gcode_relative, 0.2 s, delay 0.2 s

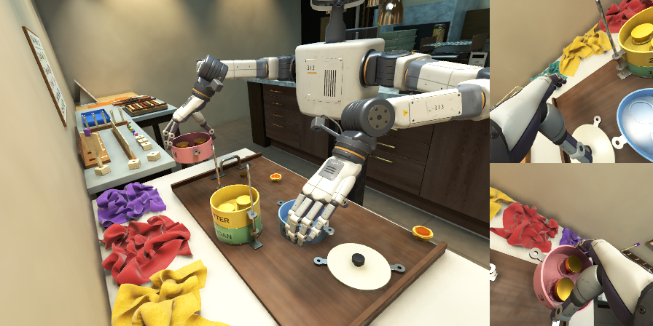R 651 -128 214, 0 0 -100, 92 -38 0, 96, tips 16 -22 118, 22 116 119, 4 115 121, -13 111 119, -28 104 103. L 646 325 136, 0 1 -100, -99 16 0, 96, tips 15 30 113, 21 -123 113, 4 -124 114, -12 -124 110, -29 -118 91. Base. Camera 1019 556 488, -58 -69 -43, -73 68 -10

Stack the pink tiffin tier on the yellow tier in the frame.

T1 G91 G1 X5.0 Y31.7 Z33.6 A0.1 B0.0 C3.0 S96.0
